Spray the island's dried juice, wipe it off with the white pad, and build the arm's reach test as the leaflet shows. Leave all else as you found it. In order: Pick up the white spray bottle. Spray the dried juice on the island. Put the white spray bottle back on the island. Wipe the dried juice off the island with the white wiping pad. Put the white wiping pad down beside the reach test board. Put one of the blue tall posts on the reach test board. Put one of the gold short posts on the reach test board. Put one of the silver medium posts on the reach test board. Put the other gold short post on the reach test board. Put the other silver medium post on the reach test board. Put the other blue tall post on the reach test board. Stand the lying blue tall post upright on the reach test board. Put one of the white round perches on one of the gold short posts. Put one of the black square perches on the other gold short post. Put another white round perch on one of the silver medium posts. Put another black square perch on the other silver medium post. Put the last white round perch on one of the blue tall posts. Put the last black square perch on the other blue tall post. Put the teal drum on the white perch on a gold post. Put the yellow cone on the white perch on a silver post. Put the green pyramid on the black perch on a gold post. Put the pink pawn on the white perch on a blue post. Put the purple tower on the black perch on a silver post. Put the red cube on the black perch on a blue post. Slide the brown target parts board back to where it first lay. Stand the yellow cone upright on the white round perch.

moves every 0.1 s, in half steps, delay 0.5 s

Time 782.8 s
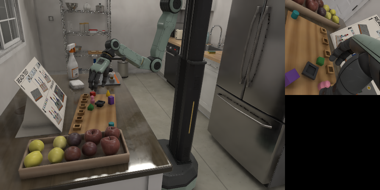C523 R443612531485599496462490408072t519511648i531601650m508602650r487549580e525592606

R499500502
hold
hold
R498514499t500504500i500496500m500497500
R498528499499500497500t500506500i500494500m500495500
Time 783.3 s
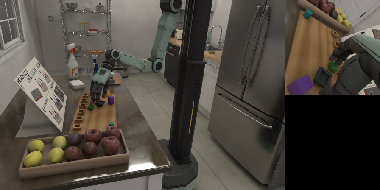C523 R446623524484598493469488406072t519511648i531601650m508602650r487549580e527592606

R498532499i500494500
R500528500t500505500i500495500m500495500
R502518501t500504500i500495500m500495500
Rt500504500i500495500m500495500
Rt500503500i500496500m500495500
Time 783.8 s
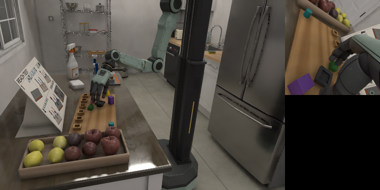C523 R445625524484598493469488406068t520513648i531599650m508601650r487549580e528593606

Rt500504500i500496500m500495500
Ri500496500m500495500
Rt500504500i500496500m500495500
Rt500504500i500496500m500495500
Rt500504500i500496500m500495500
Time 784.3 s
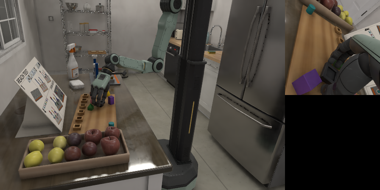C523 R445630524485599492469488406053t520520648i531591650m508593650r487549580e528593607

Rt500499500i500499500m500501500
Rt500505500i499499500m500499500r500500499
Rt500510498i499497499m500496498r500500496
Rt501515497i499495499m500493498
Ri500494499r500500496
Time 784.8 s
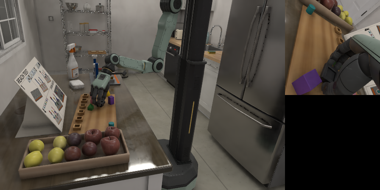C523 R445630524485599492469488406042t520524649i531585650m508585650r487549580e528593607

Rt501513498i500493499m500492498r500500497
R500496500r500500497
R499476502r500501497
R496450507499502502500r500501497
R490428526500508500500
R483418545501514498500m499494499r500501497
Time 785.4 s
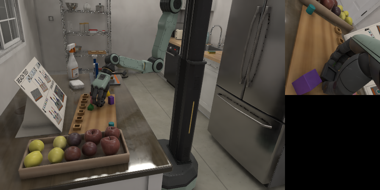C523 R445630524485599492469488406039t520526648i531585650m508585650r487549575e528593607

R477416560502518501500
R474420567502520501500
R474426574501524498500m500493498r500501498
R473430577501524498500
R474434582502524501500
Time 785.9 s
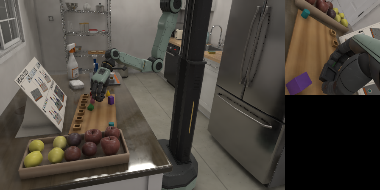C523 R444620527484598492467487407039t520525649i531584650m509584649r487550571e527593607

R474440586503526499500
R473444590503528499500
R472448592503528499500
R474454595503528499500
R475458597502528501500
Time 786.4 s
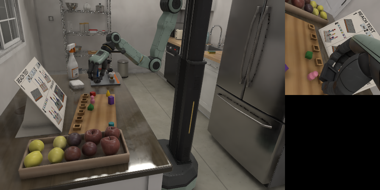C523 R438598546483598495449487415039t520525649i531584650m508584650r486551567e524592609

R477462598502528501500
R478468600503530499500
R479478605503530499500
R481486605503530499500
R483498606503530499500
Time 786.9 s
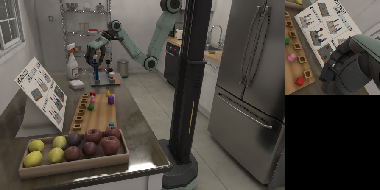C523 R431583571483598500429488431039t520525649i531584650m509584650r486552567e517591612

R483510606502530501500
R486530594502528501500
R490548577502522501500
R495554547502514501500
R500550521
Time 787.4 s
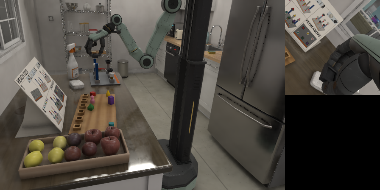C523 R426575599484599505412488453039t520525649i531584650m509584650r486552567e512589619

R500532506
hold
hold
hold
R501506498503502499500
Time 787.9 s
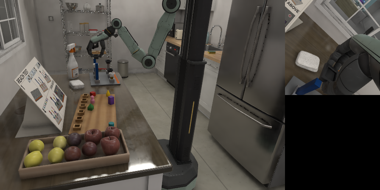C523 R423584622485599508404488474039t520525649i531584650m509584650r486552567e519592624

R501514498
R499516497501502498500
R500514500
R500514500
R500514500
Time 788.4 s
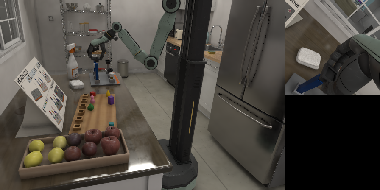C523 R423588623485598509404488474039t520525649i531584650m509584650r486552567e522592624

R500514500
R500514500
hold
hold
R500500500
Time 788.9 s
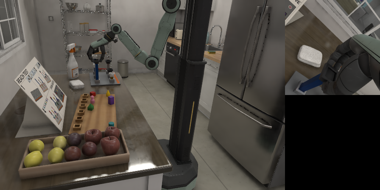C523 R423592623487599510404489475039t520525649i531584650m509584650r486552567e524593623

hold
Rt501511498i499495499m499495498
Rt500504500i500498500m500498500
R500502500t500499500i500501500m500501500
hold
Ri500501500m500501500
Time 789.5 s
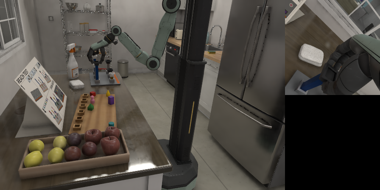C523 R423595623486599510404489475039t520525649i531584650m509584650r486552567e526593623

R500500500t500499500i500501500m500501500
R500496500t500497500i500503500m500503500
R500476500t500493500i500507500m500507500r500499504
R501452496t500496500r500498506
R504440482500496500500t500499500r500499506
R508440463500492500500r500499507
R515448435499488497500r500499506
